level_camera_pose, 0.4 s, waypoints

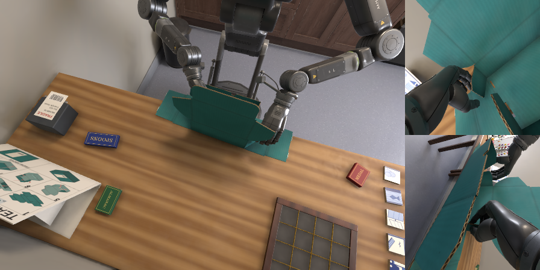R -13 737 423, -34 72 -61, 85 -4 -53, 0, tips 8 42 122, 17 52 123, 7 45 63, -10 43 56, -22 42 51. L 231 720 322, -9 97 -23, 45 25 86, 34, tips 10 -18 125, 22 -70 126, 4 -64 125, -12 -65 122, -27 -67 109. Base. Camera 1590, 1 91 41, 100 -1 0
R497684356466572439585496447000t500500500i500500500m500500500r500500500l500500500 L558680330491597477545525586034t500500500i500500500m500500500r500500500l500500500 B500500500

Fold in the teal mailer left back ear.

R496688356465574442585498447000t511529486i506472484l501499501 L562680322510599498555497584035t505495499i499499500m500494500r500493500l500494500
